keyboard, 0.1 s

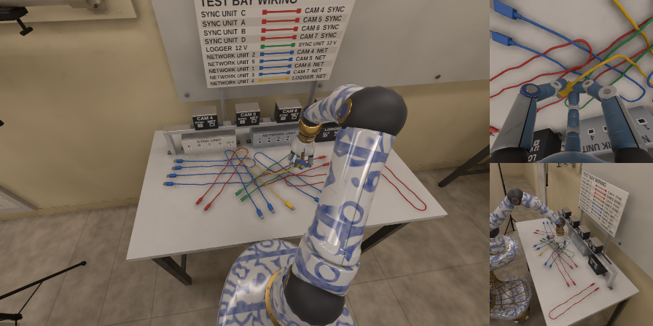R 222 648 536, 0 100 0, -71 0 70, 8, tips 0 -16 147, 8 7 144, -5 8 144. Base. Head -8 50. Camera 1524, 0 77 64, 100 0 0

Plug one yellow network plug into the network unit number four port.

> d1 f1 w8 i1 q7 l1 x1
